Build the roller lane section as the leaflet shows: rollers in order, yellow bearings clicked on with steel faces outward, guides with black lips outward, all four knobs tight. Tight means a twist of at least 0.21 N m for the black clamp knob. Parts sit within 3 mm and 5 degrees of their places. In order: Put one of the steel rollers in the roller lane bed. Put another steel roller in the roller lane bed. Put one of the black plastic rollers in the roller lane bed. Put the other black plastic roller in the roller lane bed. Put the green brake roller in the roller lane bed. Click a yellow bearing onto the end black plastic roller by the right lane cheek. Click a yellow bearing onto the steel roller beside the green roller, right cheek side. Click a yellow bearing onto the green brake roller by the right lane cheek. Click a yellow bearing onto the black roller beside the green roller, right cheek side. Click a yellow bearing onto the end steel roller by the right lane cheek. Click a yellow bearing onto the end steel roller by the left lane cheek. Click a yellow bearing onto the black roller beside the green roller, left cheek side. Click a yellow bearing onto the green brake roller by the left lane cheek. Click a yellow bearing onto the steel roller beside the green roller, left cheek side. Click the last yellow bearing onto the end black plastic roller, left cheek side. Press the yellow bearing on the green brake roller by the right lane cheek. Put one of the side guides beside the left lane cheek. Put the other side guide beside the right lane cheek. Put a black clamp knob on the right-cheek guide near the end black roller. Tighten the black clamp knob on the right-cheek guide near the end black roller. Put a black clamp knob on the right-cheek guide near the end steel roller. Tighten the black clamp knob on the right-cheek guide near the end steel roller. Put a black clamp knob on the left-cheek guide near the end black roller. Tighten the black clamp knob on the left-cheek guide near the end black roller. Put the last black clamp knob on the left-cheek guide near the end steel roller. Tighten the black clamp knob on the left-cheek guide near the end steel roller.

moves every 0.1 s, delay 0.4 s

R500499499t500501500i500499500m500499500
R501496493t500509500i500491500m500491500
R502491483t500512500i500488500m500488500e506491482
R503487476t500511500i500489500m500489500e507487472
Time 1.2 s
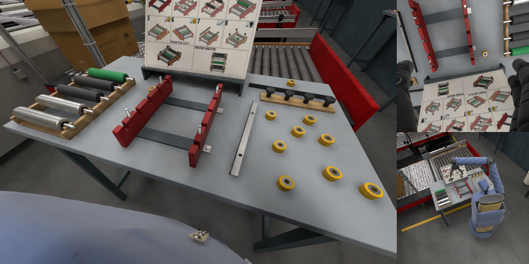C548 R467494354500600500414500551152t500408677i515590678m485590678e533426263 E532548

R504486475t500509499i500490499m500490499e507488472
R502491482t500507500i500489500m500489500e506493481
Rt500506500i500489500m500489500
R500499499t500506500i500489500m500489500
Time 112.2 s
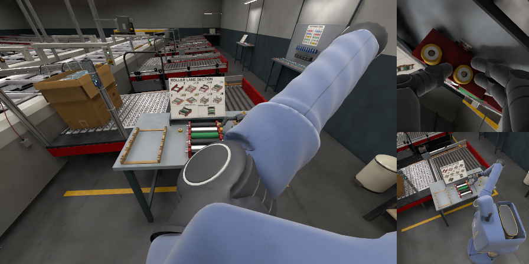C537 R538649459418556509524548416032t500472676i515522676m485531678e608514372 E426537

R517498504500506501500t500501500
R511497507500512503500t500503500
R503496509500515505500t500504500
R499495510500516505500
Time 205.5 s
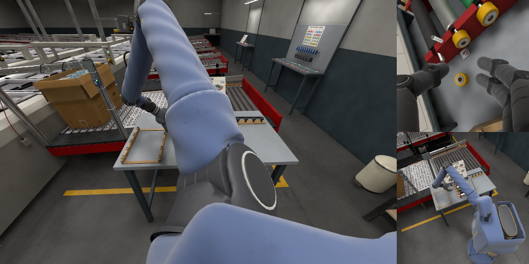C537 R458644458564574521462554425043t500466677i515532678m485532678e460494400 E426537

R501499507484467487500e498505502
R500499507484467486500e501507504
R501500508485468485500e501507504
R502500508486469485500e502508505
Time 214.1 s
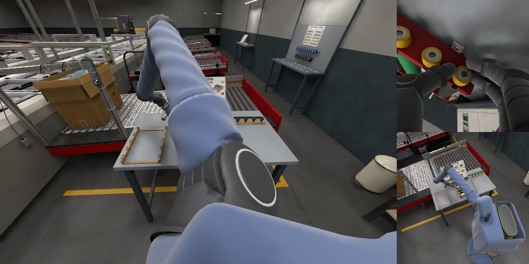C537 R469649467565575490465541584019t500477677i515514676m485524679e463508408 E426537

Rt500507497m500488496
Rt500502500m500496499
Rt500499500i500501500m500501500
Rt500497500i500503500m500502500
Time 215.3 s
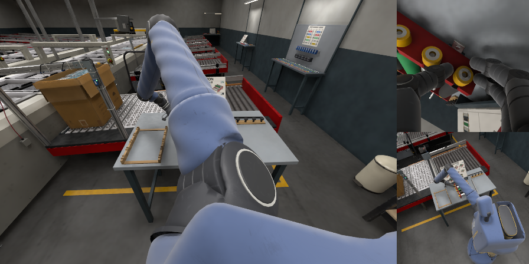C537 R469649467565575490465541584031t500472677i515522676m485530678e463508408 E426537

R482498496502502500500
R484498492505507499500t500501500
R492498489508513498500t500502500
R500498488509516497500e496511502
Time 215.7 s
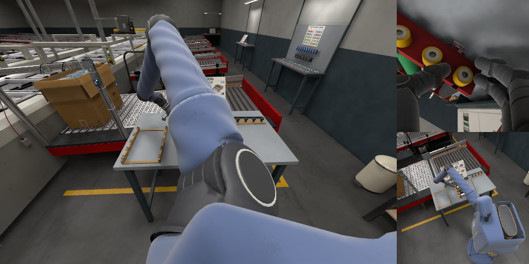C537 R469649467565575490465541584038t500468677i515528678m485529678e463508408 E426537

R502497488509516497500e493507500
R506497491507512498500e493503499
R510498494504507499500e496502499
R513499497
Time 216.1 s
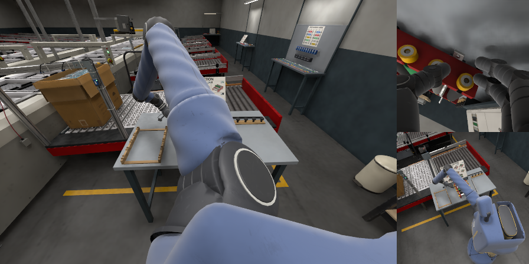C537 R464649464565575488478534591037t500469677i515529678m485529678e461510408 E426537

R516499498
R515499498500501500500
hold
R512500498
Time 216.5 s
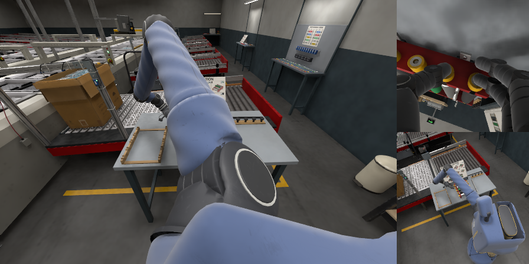C537 R466649461565574485492526596037t500469677i515529678m485529678e461508407 E426537

hold
R511500498m500501502
R504500498
R495498497
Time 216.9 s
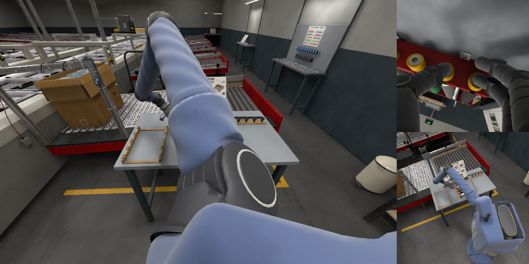C537 R467648461564575486491526596037t500470677i515529678m485529677e464506407 E426537

R487488496501503503500m500501502
R483477496502502508500
R494474496502501510500e526476499
R509480496502501509500m500499499e532478500
R517484497502501508500
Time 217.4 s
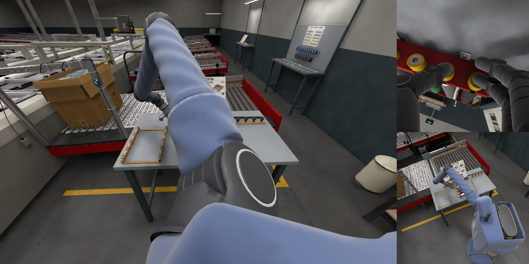C537 R466648461565575486491526596037t500470677i515529678m485529678e462507407 E426537

R518485498502500508500
R517485498502500508500
R517485497502500508500
R517485496502500507500
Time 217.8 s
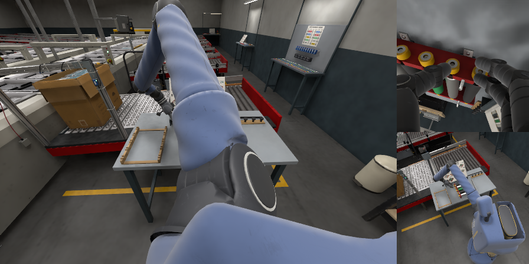C537 R463640460555583487490522597037t500470677i515529678m485529679e474496407 E426537

R517485496502500507500
R517486497502500507500
R518486497501500507500
R518484497501500507500
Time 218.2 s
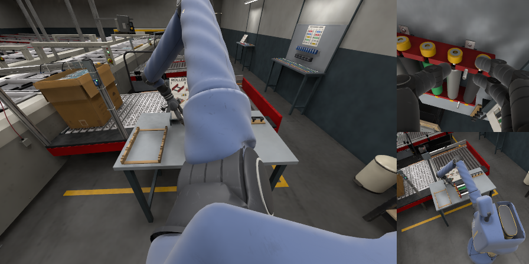C537 R470634460544589489488518598036t500470677i515529678m485529678e496488407 E426537

R518484497502500507500
R512489497
hold
hold
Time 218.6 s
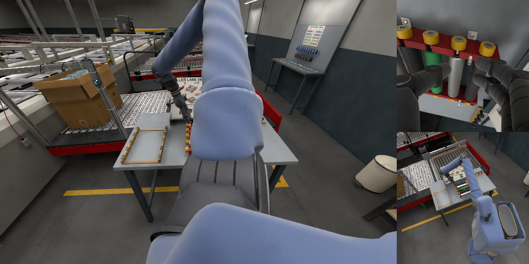C537 R477629460534594492486514598036t500470677i515529678m485529678e515483404 E426537

hold
R501498499m500501500
Rt500493503i500508503m500508502
Rt500473506i500527506m500525505
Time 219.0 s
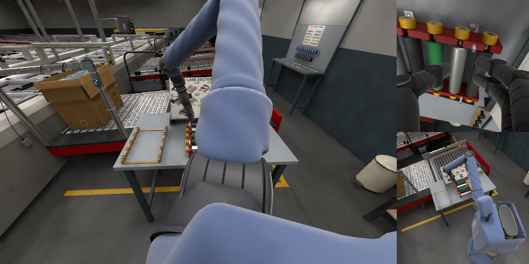C537 R481625459528596494485511598036t500470677i515529678m485529678e525480401 E426537

Rt500452504i500541504m500547503
Rt500448498i500552498m500551499
Rt500465495i500539495m500535496
Rt500481495m500521495
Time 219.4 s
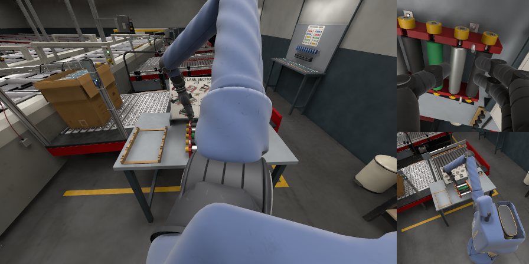C537 R481625459528596493485511598039t500469677i515530678m485530679e525480401 E426537

Rt500491497
hold
R502498498500500501500t500502499i500498499m500498499
R507496497499498501500t500513500i500489500m500489500
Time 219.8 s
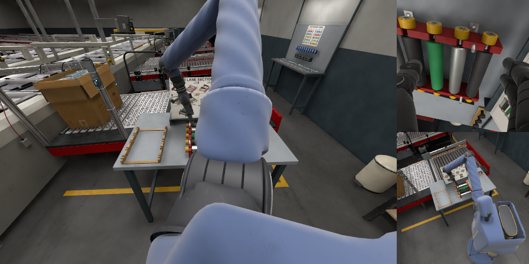C537 R481625459529596493485511598144t500415680i515582681m485582681e525480401 E426537

R515495495499494502500m500489500e507494495
R530500491498487505500t500511499i500490499m500489499e516486487
R546507487496480507500t500508499i500490499m500490499e530487484
R556512484495475509500t500507500i500490500m500489500e540490483
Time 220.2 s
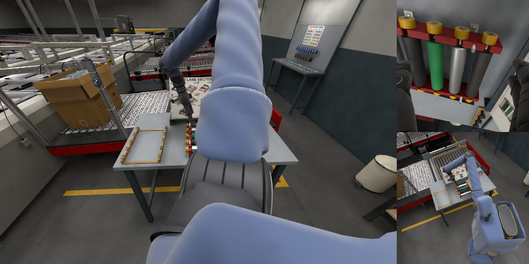C537 R481625459528596493485511598152t500407677i515590679m485590678e526480401 E426537

R559515485496472510500t500506500i500489500m500488500e541492482
R559516485497471510500t500506500i500488500m500487500e538493481
R558515484498470510500t500507500i500489500m500488500e535494481
R558514483498469509500t500507500i500489500m500488500
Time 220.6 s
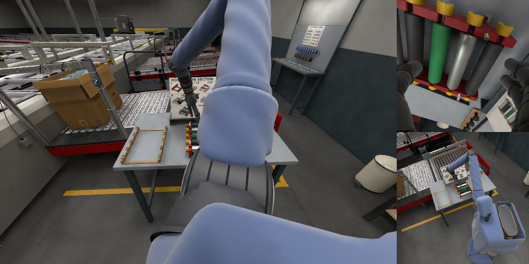C537 R494626456524597494467514593130t500423677i515575678m485575678e534474395 E426537

R558514484499469509500t500508500i500488500m500488500
R558515484500470509500t500508500i500488500m500488498
R559515485501471509500t500509500i500488496m500488493
R556516485502474508500t500510500i500488490m500488487e519505492
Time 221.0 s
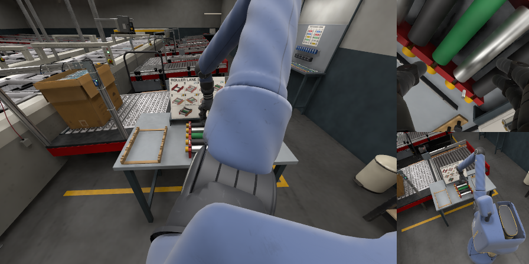C537 R518634451512599496429511569108t500431677i515562678m485560678e550469385 E426537

R553519486502477505500t500510500i500490493m500485485e507507501
R541521489501484502500t500509499i500492503m500488488e502511509
R527519493501491500500t500511492i500482508m500489494
R517515492500495498500t500512487i500479510m500496498
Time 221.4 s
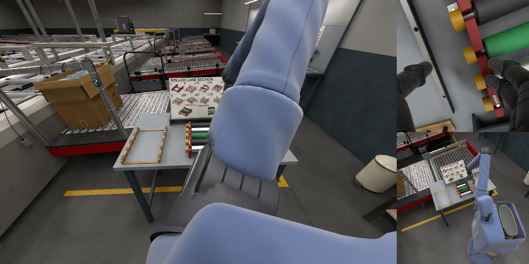C537 R542641445499600499405500531088t500440677i515553678m485548675e563467377 E426537

R509512492t500512484i500477511m500495500
Rt500512488i500476512
Ri500475513
Ri500475513
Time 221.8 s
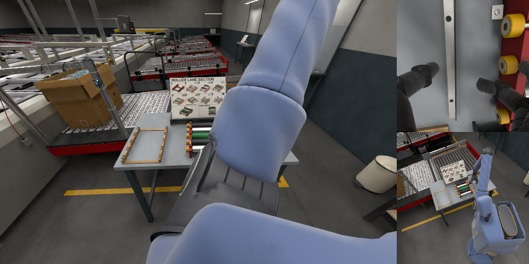C537 R556646443490600500401490509090t500450676i515594668m485532661e570469376 E426537

hold
Ri500475513
hold
Rt500500504i500473514m500499499
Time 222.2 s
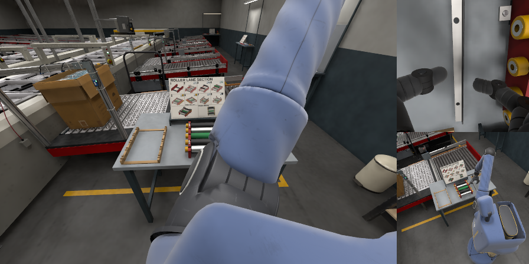C537 R558648442487599500401487510078t500467659i515609664m485526660e571471376 E426537

Rt500500509i500466516m500494498
Rt500506507i500457517m500489495
Rt500514500i500450517m500486493
Rt500515496m500490495
Rt500510496i500452515m500495498
Rt500503498i500452515
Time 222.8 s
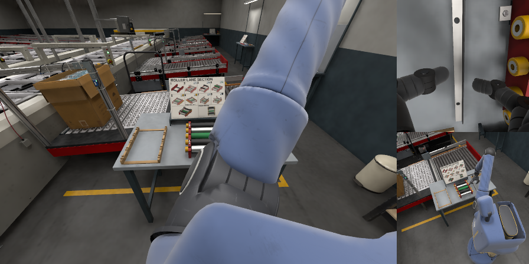C537 R558648442486599500401486510076t500468662i515609666m485525660e571471375 E426537

Rt500500499i500452514m500500501
Rt500499498i500452514
Rt500500498i500451514
Rt500501496i500446512
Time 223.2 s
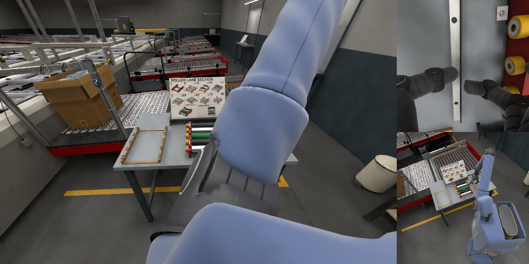C537 R558648443485599500402485510053t500482662i515605668m485512654e572471375 E426537

Rt500509489i500436509
hold
Rt500506493
Rt500501499
Rt500499502i500444507
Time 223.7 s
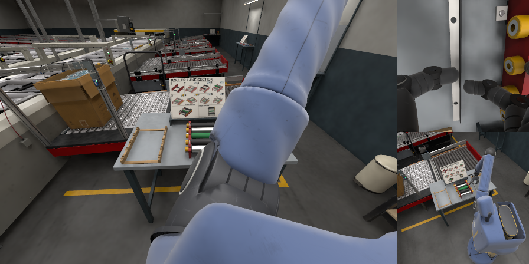C537 R558648443485599500402485510052t500483659i515604669m485512655e573471375 E426537

R502516500
R503521503500497488500t500499502
R504530507
R505539512
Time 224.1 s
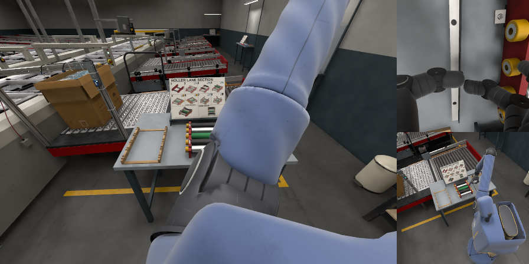C537 R558647442483599500402483508040t500491649i515594670m485512655e573471375 E426537

R503543513500500484500i500440511
R499501502500500500500
R497497500499502498500t500497502i500434512m500503502
Rt500486506i500444499m500513505
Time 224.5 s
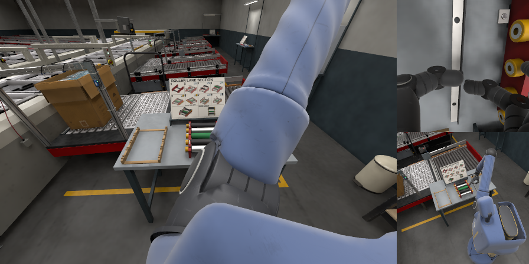C537 R558649444480598500402480504043t500489652i515598668m485512655e575474377 E426537

Rt500476508i500484489m500522507
Rt500477507i500492487m500521506
hold
Ri500498495
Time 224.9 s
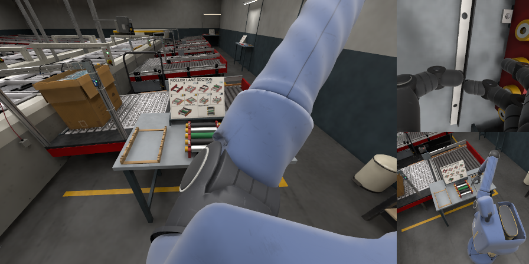C537 R560652445466594498406466499023t500489652i515556678m485512655e583480375 E426537

Rt500503498i500496496m500497498
R499500500500501497500i500490497
R498499497501501495500
R498497495501502491500t500502499i500498499m500495499
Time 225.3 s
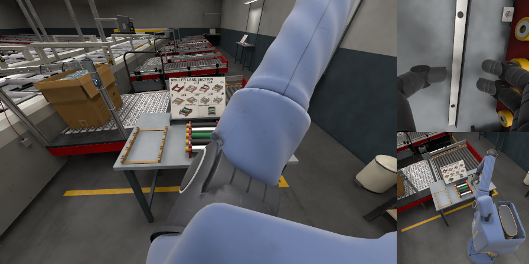C537 R560651444474597499403474500046t500466660i515537666m485532662e578476375 E426537

R498497493501502489500i500497500m500495500
R497498494501502489500t500505500i500498500m500495500
R498499495501502491500t500506499i500496499m500499499
R500499497500501493500t500501500i500499499m500499500
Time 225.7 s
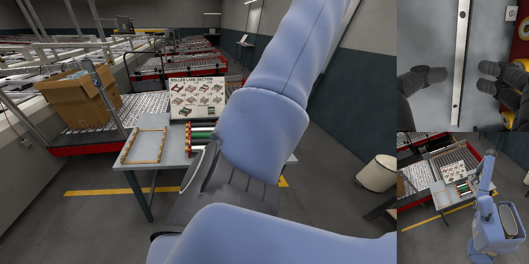C537 R559652443479598499402479501040t500467659i515529661m485532660e575475376 E426537

R500499497500501495500t500501499i500497499m500497499
Rt500506497i500493497m500492498
Rt500500501i500499500m500500501
Rt500500501i500502501m500502501
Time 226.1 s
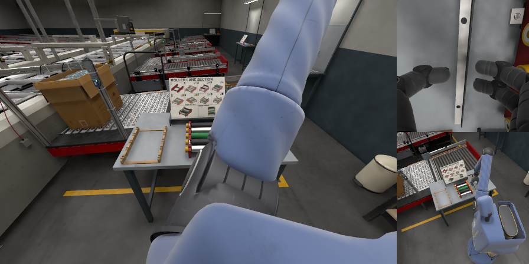C537 R559651442493600501400493504033t500471658i515526660m485527660e567470378 E426537

hold
R500501500
R500506504500499501500
R500512508500499502500
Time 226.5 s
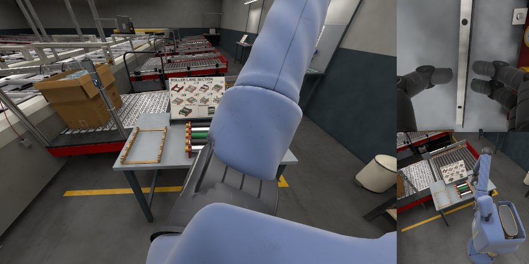C537 R559651441498600501400498505025t500474657i515522658m485523659e564470379 E426537

R500518511499499503500
R499521511499499503500
R499518507500500502500
R499512502
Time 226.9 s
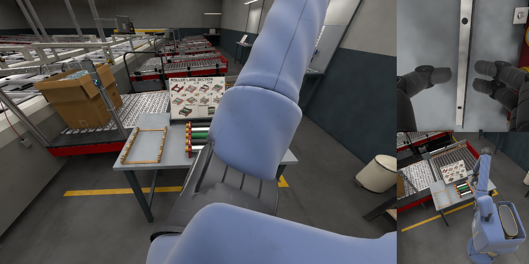C537 R559652442497600501400497504030t500473658i515525660m485526660e564471380 E426537

R499505499
hold
hold
Rt500505501i500495500m500495500
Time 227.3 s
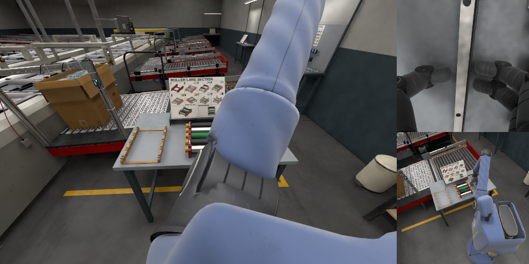C537 R559661446493600500400493504031t500473658i515526660m485526660e566479385 E426537

hold
Ri500495500m500495500
Rt500502501i500495500m500495500
Rt500501501i500501500m500495500
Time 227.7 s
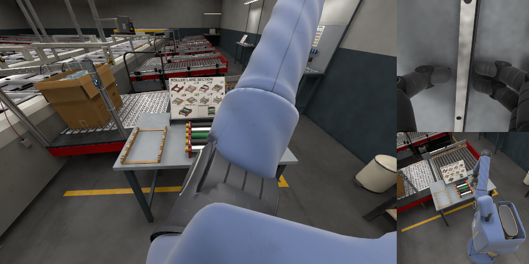C537 R559662447494600500400494504030t500473658i515526660m485526660e567480387 E426537

Rt500502501i500501500m500495500
Rt500502501m500498500
Rt500499500i500498499m500499499
Rt500506497i500492497m500493497
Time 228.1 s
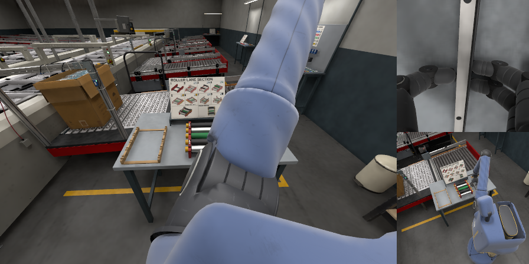C537 R559662447494600500400494504020t500478658i515521660m485521660e567480386 E426537

Rt500512493i500487494m500488493
Rt500516491i500486493m500485492
Rt500515492i500488494
Rt500516492i500488495m500487494
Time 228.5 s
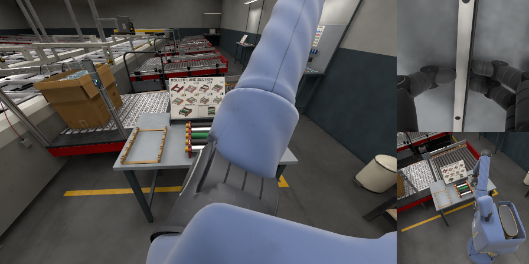C537 R559662447494600500400494504018t500479658i515521660m485519661e567480386 E426537

hold
hold
R499489499t500516491m500486494
R497476498500499501500
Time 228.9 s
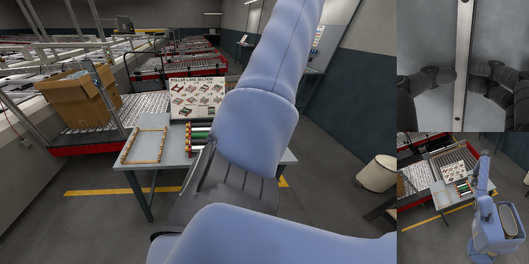C537 R559662447494600500400494504013t500480657i515516658m485516658e567480386 E426537

R489464498501499500500
R480456497501499498500
R471455497500499497500e478473489
R466457497500499496500
R461464497500498496500
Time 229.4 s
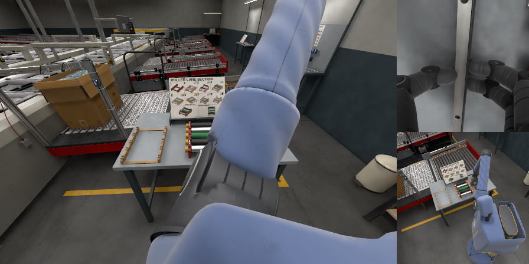C537 R559658446493600500400493503013t500481658i515516659m485516660e567477383 E426537

R457469496500498497500
R454477495500498497500
R451484495500498496500
R449491495499498496500e470498513
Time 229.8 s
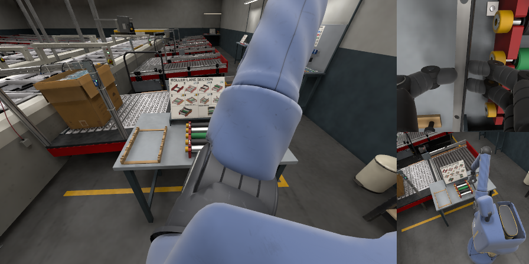C537 R548640445497600502400497502012t500481658i515516659m485515660e559464376 E426537

R448496495500498496500e469502516
R447498495500499497500e470505517
R447498495500499497500t500516489e470506517
R448498495500498497500e473509518
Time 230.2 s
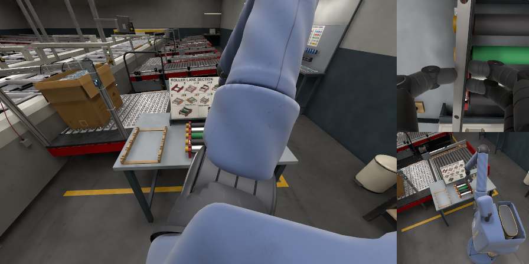C537 R529630444503600502400503498012t500481658i515515659m485515660e549456374 E426537

R448500494500498497500e487518522
R450502494500498497500e488521524
R453505495500499497500e478519523
R466512495500499498500e476518521
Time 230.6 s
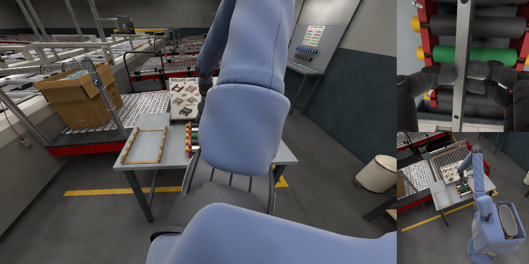C537 R506630441509600502400509496011t500481658i515515659m485515660e535456379 E426537

R479516496
R493510498
R500501499501500500500
hold
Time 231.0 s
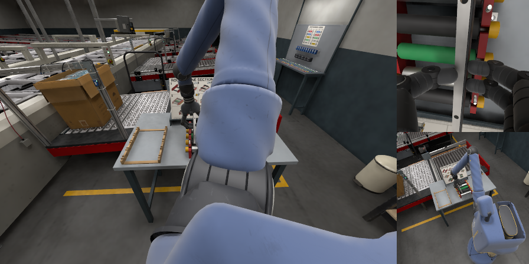C537 R487631440513599503401514494011t500481658i515515659m485515660e527462387 E426537

hold
hold
R499500500499500498500
R498501501498499496500
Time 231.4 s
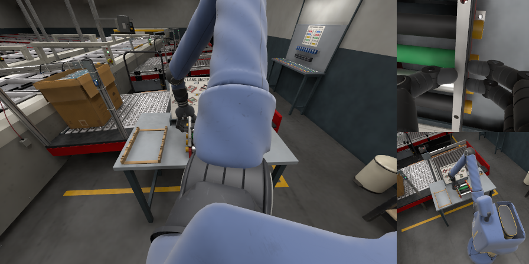C537 R480637439515599503401515493011t500481658i515515659m485515660e523466390 E426537

R498502500498499496500t500517488i500490495m500488494
R500503499
R501502499
R501500500
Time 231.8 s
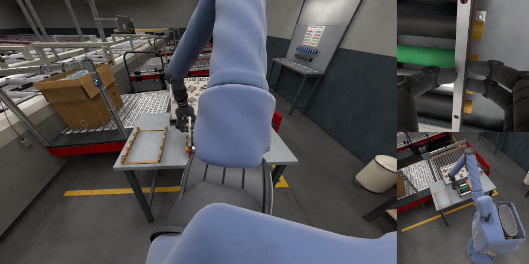C537 R479636439517599503402517493012t500481659i515515659m485515660e521466391 E426537

hold
R499498498
R499499497
R500499497
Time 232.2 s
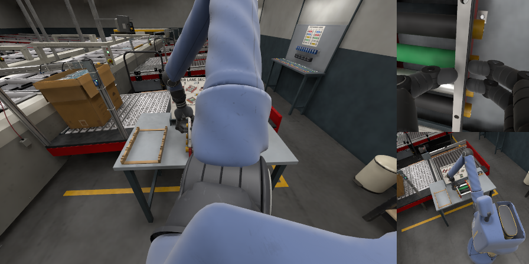C537 R479638439520598501402520492012t500481658i515516659m485515660e518468393 E426537

R502499497
R503498498
R503498499
R502499500
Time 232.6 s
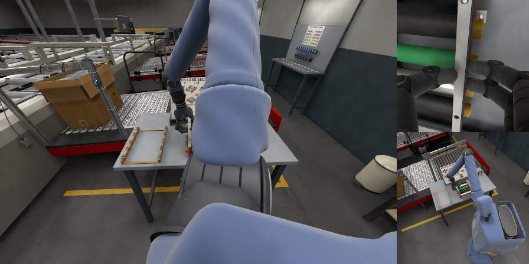C537 R479639439520598501402520492012t500481658i515516659m485515660e518468393 E426537

hold
R500499499
R500500498
R500502498
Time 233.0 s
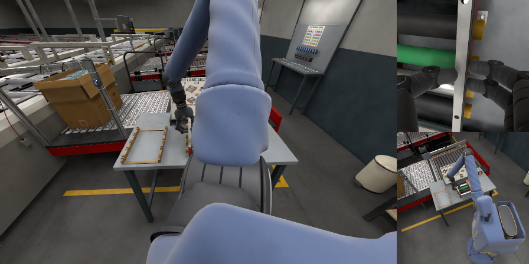C537 R479639439520598501402520492012t500481658i515516660m485516660e518468393 E426537

R500503499
R500503499
R501504499
R501504499
